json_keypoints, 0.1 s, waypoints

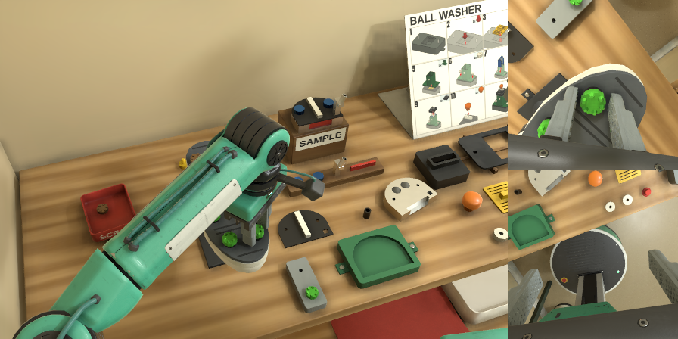R 486 -121 395, 0 0 -100, 0 -100 0, 110. L 414 354 205, 0 0 -100, -76 65 0, 32. Base. Camera -136 428 934, 68 -9 -72, -13 -99 0
{"right": {"points": [486.3, -120.8, 514.8, 486.1, -56.0, 394.7, 486.1, -186.0, 394.9]}, "left": {"points": [413.7, 354.7, 325.4, 394.0, 371.3, 205.3, 433.9, 337.7, 205.4]}, "base": [0.0, 0.0, 0.000]}

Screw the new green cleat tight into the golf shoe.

{"right": {"points": [486.0, -121.4, 515.1, 485.8, -56.4, 395.0, 485.8, -186.4, 395.1]}, "left": {"points": [413.4, 355.0, 325.5, 404.0, 362.1, 205.4, 423.1, 347.3, 205.5]}}
